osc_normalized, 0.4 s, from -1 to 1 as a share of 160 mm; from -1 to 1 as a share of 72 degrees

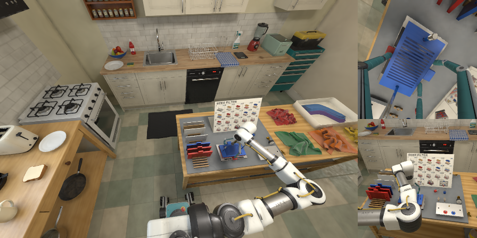R 456 -496 58, 3 0 -100, 100 0 3, 113, tips 0 -84 197, 42 32 200, -40 32 200. Base. Camera 92 -20 992, 60 -6 -80, -11 -99 -1

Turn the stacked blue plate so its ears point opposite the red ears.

[0.000, 0.000, 0.000, 0.000, 0.000, 0.000, -0.90, 0.000, -0.074, 0.014, 0.169, 0.063, -0.006, -0.171, 0.055, -0.007, 0.000, 0.000, 0.000]
